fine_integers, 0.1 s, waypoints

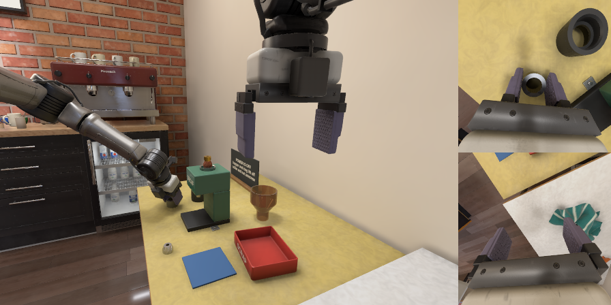R 500 64 324, 2 3 -100, 98 -19 1, 94. L 430 610 30, 36 34 -87, 69 -73 0, 40. Camera 330 -160 375, 37 90 -23, 92 -38 1
50016,6393,32419,-24098,-19934,-494,9400,42998,61046,2978,-26609,-10570,-7125,4042

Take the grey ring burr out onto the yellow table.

50010,6380,32399,-24097,-19932,-491,9400,42972,61042,2951,-26628,-10514,-7129,5638
